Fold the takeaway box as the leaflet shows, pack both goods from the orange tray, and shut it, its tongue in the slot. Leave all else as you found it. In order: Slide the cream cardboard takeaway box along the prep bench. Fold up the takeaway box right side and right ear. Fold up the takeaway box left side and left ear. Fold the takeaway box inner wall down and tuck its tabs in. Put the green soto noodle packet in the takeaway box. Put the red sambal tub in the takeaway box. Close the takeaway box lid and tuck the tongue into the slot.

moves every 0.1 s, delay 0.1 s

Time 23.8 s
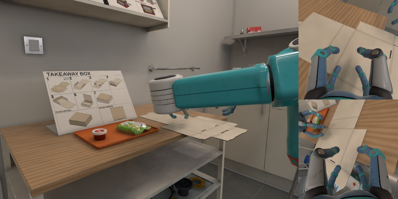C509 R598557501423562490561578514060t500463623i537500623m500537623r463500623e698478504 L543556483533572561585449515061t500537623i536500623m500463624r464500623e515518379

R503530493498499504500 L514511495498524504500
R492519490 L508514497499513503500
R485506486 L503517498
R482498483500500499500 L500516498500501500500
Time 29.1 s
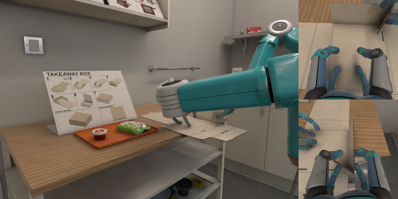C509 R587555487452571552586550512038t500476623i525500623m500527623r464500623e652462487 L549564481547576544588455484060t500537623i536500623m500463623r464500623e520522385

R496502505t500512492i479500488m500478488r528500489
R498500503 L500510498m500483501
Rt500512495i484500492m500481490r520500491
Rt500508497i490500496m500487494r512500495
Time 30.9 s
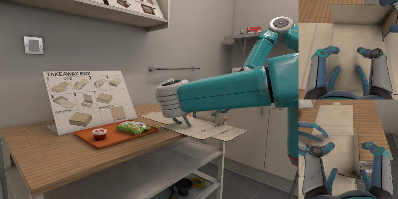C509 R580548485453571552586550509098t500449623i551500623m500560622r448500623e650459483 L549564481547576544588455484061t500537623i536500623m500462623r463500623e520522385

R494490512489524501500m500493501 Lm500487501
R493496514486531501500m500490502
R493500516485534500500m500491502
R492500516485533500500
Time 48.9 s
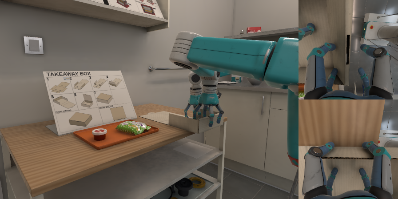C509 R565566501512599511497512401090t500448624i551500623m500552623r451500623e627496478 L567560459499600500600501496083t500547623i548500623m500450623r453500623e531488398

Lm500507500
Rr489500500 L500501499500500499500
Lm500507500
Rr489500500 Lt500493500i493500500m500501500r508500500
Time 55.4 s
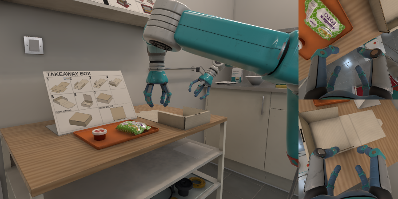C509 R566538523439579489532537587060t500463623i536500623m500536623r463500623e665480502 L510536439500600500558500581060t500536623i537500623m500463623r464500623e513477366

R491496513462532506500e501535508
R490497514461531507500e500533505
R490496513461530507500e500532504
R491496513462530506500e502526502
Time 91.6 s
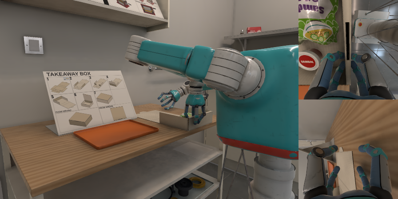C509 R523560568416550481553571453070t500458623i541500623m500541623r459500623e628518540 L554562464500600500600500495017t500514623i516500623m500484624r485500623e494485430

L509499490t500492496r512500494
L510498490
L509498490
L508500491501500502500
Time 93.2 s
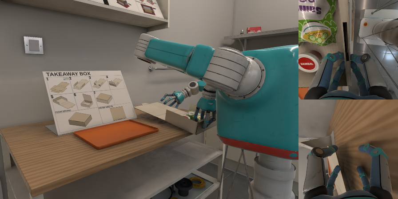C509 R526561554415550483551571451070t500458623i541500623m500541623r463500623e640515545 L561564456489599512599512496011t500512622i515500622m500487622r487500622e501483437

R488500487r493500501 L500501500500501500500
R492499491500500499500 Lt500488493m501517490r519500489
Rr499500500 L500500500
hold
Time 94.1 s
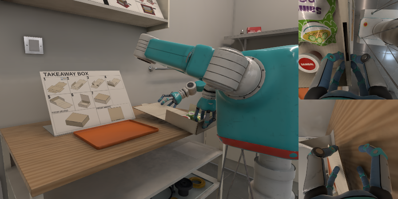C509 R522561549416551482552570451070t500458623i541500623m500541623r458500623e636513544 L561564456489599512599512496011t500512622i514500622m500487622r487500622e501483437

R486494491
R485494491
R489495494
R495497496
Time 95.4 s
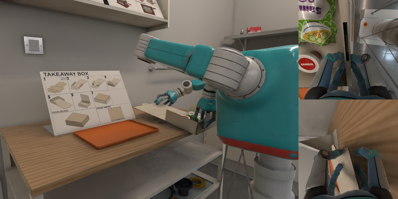C509 R515559545415550482552570451039t500474623i527500623m500527623r472500623e629512541 L561564456489599512599512496011t500512622i514500622m500487622r487500622e501483437

Rt500512500i488500500m500488500r508500500
Rt500502499i496500499m500495499r505500498
Rt500502497i495500496m500493496r509500495
hold
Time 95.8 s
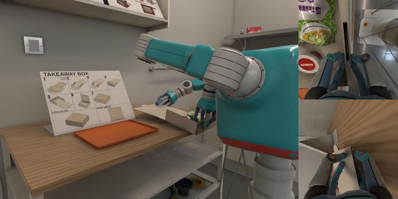C509 R515559545415550482552570452018t500486624i514500623m500517624r480500624e629512542 L561564456489599512599512496011t500512622i514500622m500487622r487500622e501483437

R501497500500500500500m500496497
R506496502504498501500 L498497501496501497500e493498494
R512494504508496502500t500501500i497500499m500497499r507500497 L497495503493501493500
R498499498498501499500t500502499i496500498m500496498r508500496 L501500499502500502500
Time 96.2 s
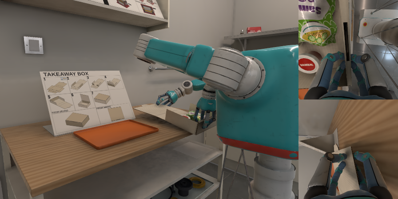C509 R515559545415550482552571452014t500487621i513500620m500514620r482500622e631512542 L561564456489599512599511495011t500512622i514500622m500487622r487500622e500483437

Rt500503498i494500497m500495497r509500496
Rt500503498i494500496m500494497r510500495
Rt500503499i493500496m500494497r511500495 Lt500489494i481501489m501516492r518501490
Rt500503498i492500495m500493496r512500494
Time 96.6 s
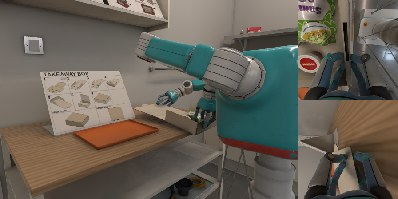C509 R515558545415549482552571452010t500489619i512500620m500512619r484500621e630512542 L561564456489599512599512496011t500512622i514500622m500487622r487500622e502482437

R502499500501500500500t500504498i491500495m500492496r513500493 L500499501499500499500
R508497503505498501500t500505498i490500494m500491495r514500493 L499497502496501496500
R513494505508496502500i489500494m500490495 L497495504493501493500
R515492505510495502500t500502499i491500495m500492496r512500494 L496495505492501492500
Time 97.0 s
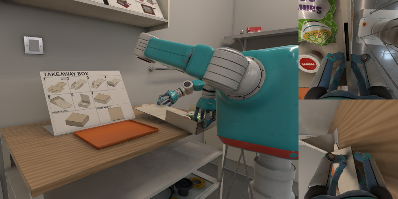C509 R517558545415549482551573455008t500490619i512500620m500512619r485500621e632513542 L561564456491599509599509496012t500512622i514500622m500487622r487500622e500482436

R514491504511494502500t500503498i489500494m500490495r512500494 L496496505493500494500
R511487503513492502500i488500493m500489494 L494498506496500497500
R508484503516490503500 L492499508i483501490m501516491r517501490
R504479501519487505500 L491500509
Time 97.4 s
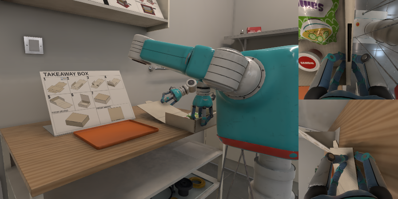C509 R522554548414547482551581472008t500491619i512500620m500512620r486500620e638512544 L560562458500600500600500494012t500512622i513500622m500487623r487500622e496484433

R503477501520485505500m500488493 L491500510
R502475500521485506500i488500493 L491500510
R502474499522485507500 L490500510
R503475497521486507500m501488492 L488500511
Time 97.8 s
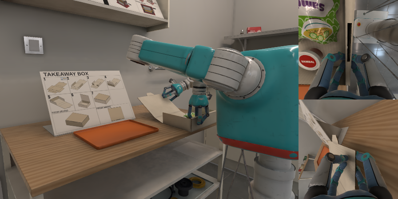C509 R523545549413545477545589506008t500491618i513500620m500512620r486500620e640513545 L556562462500600500600500494012t500512622i513500622m500487623r487500622e495485431

R503476497521486508500m501488492 L487500514
R504477496521485508500m501488492 L486499515i483501490m501517491r517501490
R506479494520485508500m501488492r510500495e503497501 L486499515500499500500i483501490m501517491r517501490
R507481492520485510500m501488492 L486498515i483501490m501517491r517501490
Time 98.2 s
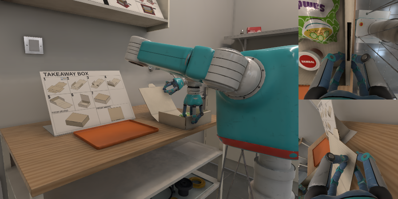C509 R524535547414541471528587541007t500491618i512500620m500512620r487500620e641514545 L551562468500600500600500494012t500512623i513500622m500486623r488500622e493486430

R509482490519485511500m501488492r508501496 L486498515i483501490r517501490
R510485489519486511500m501489492 L486498515i483501490r517501490
R512487486518486512500t500501500i491501495m502490493r506501497 L488498513i484501490r516501490
R516490482518486512500t500500501i494501497m502492495r503501499 L494498507i484501491m501517491r516501491
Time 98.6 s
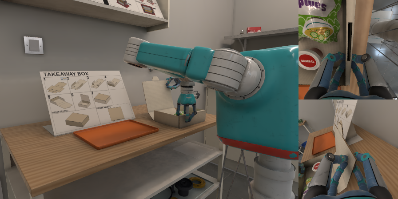C509 R528528544415537463503574567006t500491618i511500619m500510619r489500619e644515545 L545562474500600499600500494013t500512623i513500622m500486623r488500622e492487429

R519492478518487513500t500499501i496501499m502495497r501501500 L499498502i484501491m501517491r516502491
R522495475518487514500i498501499m502496497r500501500 Li484502491r516502491
R524498474517488513500i497500498m502496497e523513499 Li484502491r516502491
R522501476515489511500t500502499i495500497m502494496r503500498e521510499 Li484502491r516502491
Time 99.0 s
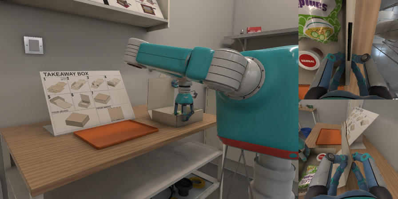C509 R536525535416531455475551582006t500491619i510500619m500509618r489500620e651520545 L543562476500600500600500494013t500512623i513500622m500486623r488500622e492488429

R520503479513491510500t500503498i493500497m502493496r505500498 Li484502491r516502491
R517504481511492510500t500504497i493500496m502493495r506500497 Li484502491r516502491
R514503485509493508500m502493496r505500498 Li484502491r516502491
R508501491505496504500t501506498i491500496m502491496r506500497 Li484502491r516502491
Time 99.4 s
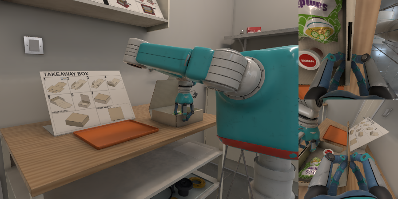C509 R544526525418527449456528585004t500491619i509500618m500508618r490500619e659525545 L543562476500600500600500494013t500512623i513500622m500486623r488500622e492488429

R503500497i492500496m503491496 Li484502491r516502491
Rm503491495 Li484502491r516502491
R501499500t501506497i492499496m503491495r506499497 Li484502491r516502491
Rt501506496i492499496m503491495r506499497 Li484502491m501517490r516502491
Rt501506496i492499496m503491495r506499497 Lt500492496i489501494m500511494r510501494
Rt501506496i492499495m503491494r506499497 Lt500498499i497500499m500503499r503500499
Rt501506496i492499495m503491494r506499497 Lt500501500i501500500m500499500r499500500
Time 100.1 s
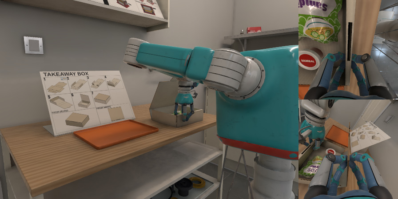C509 R546526523419526447452523585003t500491619i509500619m500508618r490500620e660527544 L543562476500600500600500494014t500513623i514500622m500486623r487500622e492488429

Rt501506496i492499495m503491495r506499497 L500498500t500502500i502500500m500498500r498500500
Rt501506496i492499495m503491495r506499497 Lt500503500i503500500m500497500r497500500
Rt501507496i492499495m503491495r506498497 Lt500506500i505500500m500494500r495500500
Rt501507496i492498495m503491495r506498497 Lt500515499i515500500m500486499r485500500
Rt501507496i491498495m503492495r505498497 Lt500516499m500485499r486500500
Rt501507496i491498496m503492495r505498498 Lt500509500i508500501m500491500r490500501
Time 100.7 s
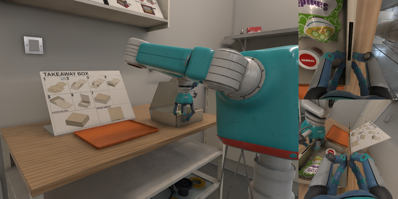C509 R546526523419526447452523585003t500491619i509500619m500508618r490500620e660527544 L543562476500600500600500495029t500521623i521500622m500479623r481500622e492488429

Rt501507496i491498496m503492495r505498498 Lt500501501m500497501r496500501
Rt501507496i491498495m503492495r505498498
Rt501507495i491498494m504492495r505498497 L501497499
Rt501507495i491498494m504492495r505498497 Lm500501500
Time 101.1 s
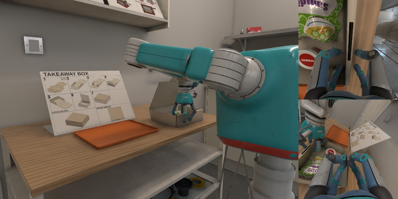C509 R546526523419526447452523585003t500492619i508500619m500508618r490500620e660527544 L543562476500600500600500495045t500529623i529500623m500470623r471500623e492488429

Rt501507495i491498494m504492495r505498497
Rt501507495i491498494m504492495r505498497 L501493499
Rt501508495i491498495m504492495r504498498 L501482499
Rt501508495i491498495m504492495r504497498 L502471498
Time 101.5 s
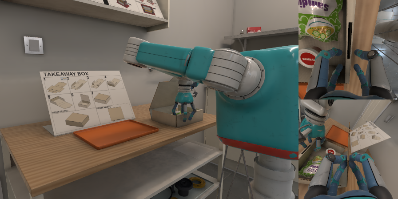C509 R546526523419526447452523585003t500492619i509500619m500508618r490500620e660527544 L543560476500600500600500495044t500529623i529500623m500471623r471500623e492487429

Rt501507496i492498496m504493496r503497499 L503463499501500500500
Rt501506496i493498496m504495497r501497499 L503457501505501501500e502475491
Rt501504497i496498498m504498499r498497501 L502451505516502504500e501467483
Rt501505497i496497498m504498499r498497501 L502448508526503508500
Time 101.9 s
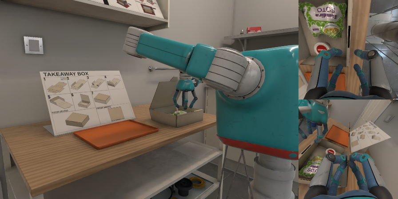C509 R546526523419526447452523585003t500491619i509500619m500508618r490500620e660527544 L544544477498600506600502494044t500529623i529500623m500471623r471500623e492479426

Rt501505497i495497497m504497498r500497500 L502447512530504509500
Rt501505497i495497497m504498499r500497500 L500449516529504508500
Ri495497498m504498499r500497500 L497455521521502506500
Rt501505497i495497498m504498499r500497500 L495462525512501504500
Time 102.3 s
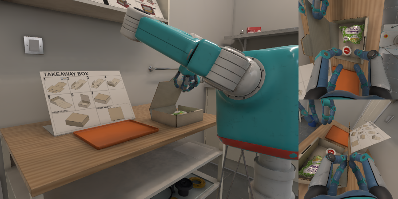C509 R546526523419526447452523585004t500491619i509500619m500509618r489500621e660527544 L544522484489588547598517492044t500529623i529500623m500471623r471500623e492465417

Rt501505497i495497498m504498499r500497500 L492469530505501502500
Rt501505497i495497497m504497499r501497500 L491474530
Rt501506497i493497496m504495498r503497499 L492478526
Rt501508495i491497494m504493496r505497497 L495484519
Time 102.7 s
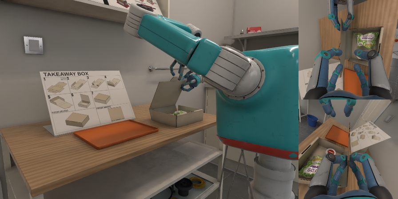C509 R546526523419526447452523585004t500491619i509500619m500509619r489500621e660527544 L540510498487584553598520493044t500529623i529500623m500471623r471500623e495463418

Rt501508495i490497495m504492496r506497497 L498491509
Rt501508494i490497494m504493495r505497497
Rt501508495i491497495m504493496r504496498
Rt501508495i491497495m504494496r503496498
Rt501505497i495497497m504499499r498496501 L499498503t500494500i495500500m500505500r506500500
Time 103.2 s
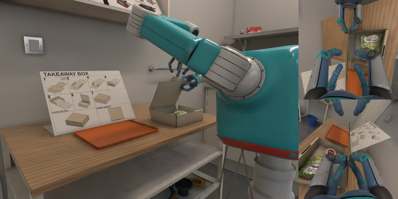C509 R546526523419526447452523585003t500492619i509500619m500508618r490500620e660527544 L539507501487584553598520493044t500529623i529500623m500471623r471500623e497462420

Rt501505497i495497497m504499499r498496501 L495496512501501500500
Rt501505497i495497498m504499500r499496501 L492497518t500494500i495500500m500505500r506500500e502503506
Rt501505497i495497497m504498499r500496500 L491503516500501500500t500495500i495500500m500505500r506500500e502503506
Rt500504498i495496498m504498500r507500496 L495508510t500498499i498500499m500503499r503500499
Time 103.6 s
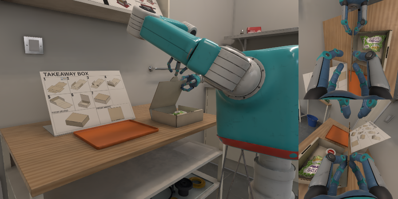C509 R546526523419526447452523585004t500492619i509500619m500509619r488500621e660527544 L537506506487584553598520492034t500523623i524500623m500475623r476500623e497463422

Ri495496497m504498499 L500508502t500494498i492500497m500509497r509500497
Ri496495498m504497499r503501499 L503507496t500490496i486500494m500514494r513500494
Rt501504497i496495497m504497498r501501499 L505508494i487500495m500513495r512500495
Rt501504497i496495497m504497498r501501499 L505508494t500504502i503500503m500496503r494500503
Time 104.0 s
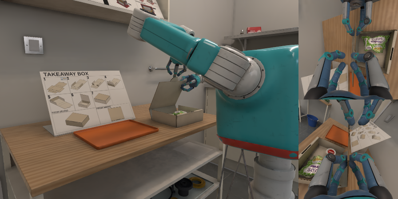C509 R546527523419526447452523585004t500492619i509500619m500509619r490500620e660527544 L536510508487584553598520492023t500518622i519500622m500481622r483500621e497465423

Rt501504497i496495498m504497499 L504509496m500492504r488500506
Rt501505497i496495498m504497499r502501499 L501511498t500509504r485500507
Rt501506496i494495497m504495497r505500497 L499513500t500503501i504500501r485500506
Rt501507496i492495496m505493496r507500497 L498511502r487500504
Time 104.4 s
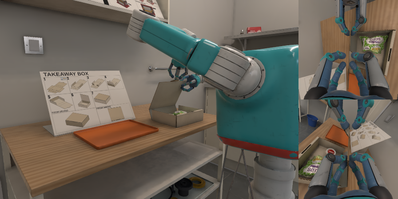C509 R546527523419526447452523585004t500492619i509500619m500509619r489500620e660527544 L537514507488584553598520492024t500519623i518500623m500482622r485500621e496466423

Rt501505497i495495498m504497498r502500499 L497510503r488500504
Rt501505497i495495497m505496498r502500499 L496509503
Rt501506496i493495496m505495497r505500498 L498505502
Rt501504497i496495498m505498499r501500499 Lr496500501
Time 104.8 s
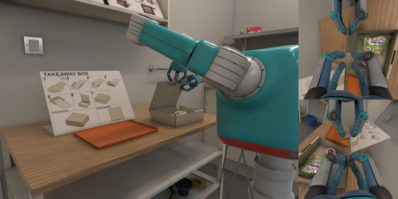C509 R546526523419526447452523585004t500492619i509500619m500508619r490500620e660527544 L536519508488584553598520492026t500520623i520500623m500481623r475500625e496468424

Ri496495498m505498499 Lr501500499
Ri496495498m505498499 Lr503500498
Ri496495498m505498499 L500499499r504500498
Ri496495498m505498500 Lr505500498
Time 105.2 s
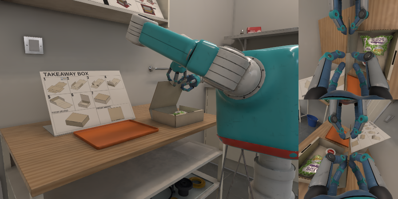C509 R546526523419526447452523585004t500491619i509500619m500509619r489500620e660527544 L536519508488584553598520492026t500520623i520500623m500480623r474500625e496469424

Ri496495498m505498499r501500500 Lt500494500i495500500m500499500r508500499
Ri496495498m505498499 L499501501r505500499
Ri496495498m505498499 L499502502i495500500r502500499
Ri496495498m505498499 L499503502t500498498i496500497m500505498r507500496
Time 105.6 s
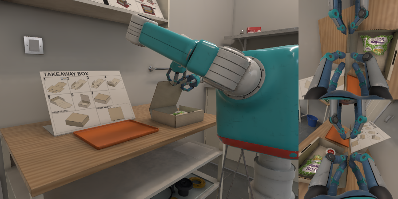C509 R546526523419526447452523585004t500491619i509500619m500509619r489500620e660527544 L536520508488584553598520492023t500516624i518500623m500480623r477500624e496469424

Ri496495498m505498499 L499502501t500495496i491500494m500512495r513500494
Ri495495498m505498499 Lt500491494i485500491m500518492r519500491
Ri495495498m505498499 L500500500t500490495i485500492r519500491
Rt500505497i495495497m505498498r502499499 Lt500491495i488500494m500511494
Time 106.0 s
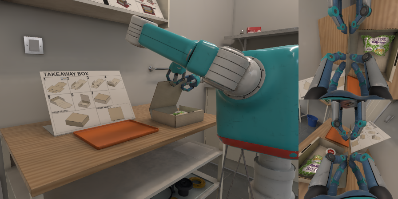C509 R546526523419526447452523585004t500491619i509500619m500509619r489500620e660527544 L535521509488584553598520492014t500513621i513500620m500486620r481500622e495470425

Rt501506496i493495496m505496497r504499498 Lt500491496i492501497m500506498r515501493
Rt501508496i491495495m505493496r506499497 Lt500492496i492501497r511501495
Ri491494495m505492496r507499497 Li491501496m500506497r511501495
Rt501508495i490494494m505493496r506499497 Lt500493496i492501496m500506497r509501495
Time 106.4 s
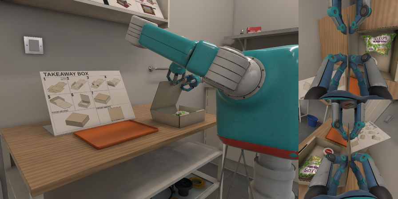C509 R546526523419526447452523585003t500492618i509500619m500508618r490500620e660527544 L535521509488584553598520492006t500510620i509500620m500491619r487500621e495470425

Ri490494494m505493496r506499497 Lt500494497i493501497m500505498r508501496
Rt501508495i490494494m505493496r505499497 L501497499t500497498i497501498m500502499r504501498
Rt501508495i490494494m505493496r505499497 Lt500501500i501500500m500499500r499500500
Rt501508495i490494494m505493496r505499497 L501496498500499500500t500502500i502500500m500498500r498500500
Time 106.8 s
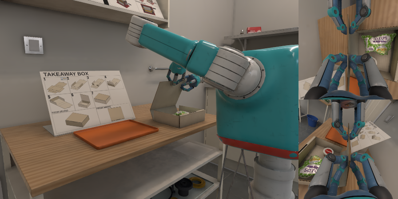C509 R546526523419526447452523585003t500492619i509500619m500508618r491500620e660527544 L535521509488584553598520492007t500511621i509500620m500490620r487500621e495470425

Rt501508495i490494494m505493496r505499497 L502495498t500503500i503500500m500497500r497500500
Rt501508495i490494494m505493496r505499497 L503493497500499500500t500503500i504500500m500496500r496500500
Rt501507495i491494495m505494497r504499498 L504489496t500512501i512500502m500488502r489500501
Rt500504497i494495497m505498499r499499500 L506479493t500520502i523500502m500479503r477500501
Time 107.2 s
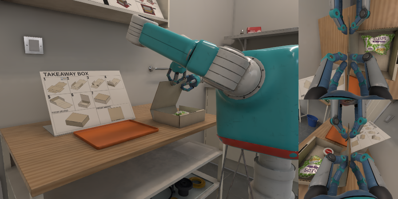C509 R546526523419526447452523585003t500492619i509500619m500508618r490500620e660527544 L536519508487584553598519493015t500515621i513500620m500487620r482500621e496469425

Rt501506496i493495496m505496498r502498499 L508469490t500525502i528500502m500472503r466500500
Rt500504497i495495497m505499499r499498500 L511469486498504499500t500528501i530500501m500469502r468500500
Ri495495497m505498499r500498500 L513474483496509498500t500528500i530500501m500469501r472500500
R504502495504500503500i495495497m505498499r500498500 L514487480491517497500t500529499i530500500m500470499r475500500
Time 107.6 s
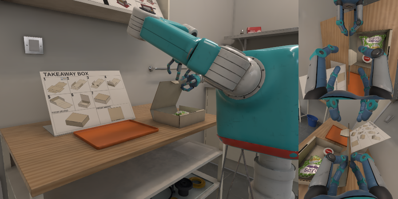C509 R546526523419526447452523585004t500492618i509500619m500509619r489500620e660527544 L539508503490585552598518489076t500545624i544500623m500456624r449500623e497464422

R510505489509500508500t500505497i494495497m505498499r501498500 L515501477487526496500t500520500i522500500m500477499r483500500
R513508485512500511500t500506497i493495496m505496498r503498499 L514510476485530495500i514500499
R514509484513500511500t501507496i491495495m505494497r505498498 L514512477485531494500t500505500
R514510485513500511500t501508495i490495494m505492495r506498497 L514514479485529494500t500504500
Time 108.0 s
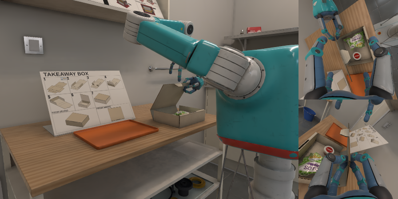C509 R550529519417524450451509587003t500492618i509500619m500509619r490500620e665530543 L545509495509592537589509456126t500569624i570500623m500430623r429500623e493467420

R513510485512500511500t501507496i492495495m505495497r503498498 L513516481487526495500t500502499e499516510
R513511486512500511500t501508495i490495494m505493496r505498497 L511519485491518497500
R512511487512500511500t501506496i493495496m505497498r501498499 L509522489t500499500
R511511487512500510500t500505497i494495497m505498499r499498500 L506524491499501500500
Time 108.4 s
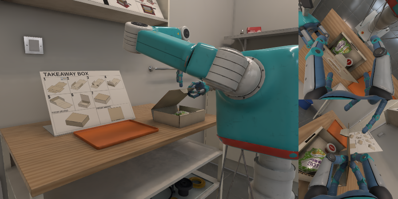C509 R556534513413517455452481586003t500492618i509500619m500508618r490500620e673536540 L551518486526596512567491426126t500572623i572500623m500428623r428500623e492475423

R511511488511499510500t500504497i495495497m505499499r499498500e513514490 L505525494
R507507492508499507500i495495497m505498499r500498500e509510493 L504522496
R503502496i495495497m505498499r500498500e503505496 L502518497
Ri495495497m505498499r500498500 L501515499
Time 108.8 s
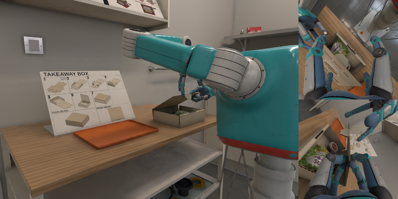C509 R559538509411513456455464582004t500492618i509500619m500509619r489500620e678542536 L553528483526596512566491426126t500572623i572500623m500428623r428500623e490480424

Ri495495497m505498499r500498500 L501513499
Ri495495497m505498499r500498500 L501508499
Ri495495497m505498499r500498500
Ri495495497m505498499r500498500
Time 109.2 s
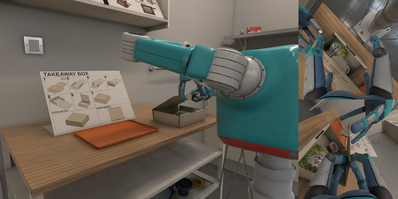C509 R559538509411513456455464582004t500492618i509500619m500509619r489500620e678542535 L554534483526596512567491426126t500572623i572500623m500428623r428500623e489482424

Ri495495497m505498499r500498500
Ri495495497m505498499r500498500
Ri495495498m505498499r500498501
Ri495495498m505498499r500498501
Ri495495498m505498499r501497500 L500498500
Ri495495497m505498499r501497499
Ri495495497m505498499r501497499
Ri495495497m505498499r501497499
Ri495495498m505498499r501497500
Rt500503499i497497499m503499500r500498500
Rt500501500i499499500m501500500
R501499500t500499500i501500500m500501500r499500500
Rt500498500i502500500m500503500r497500500
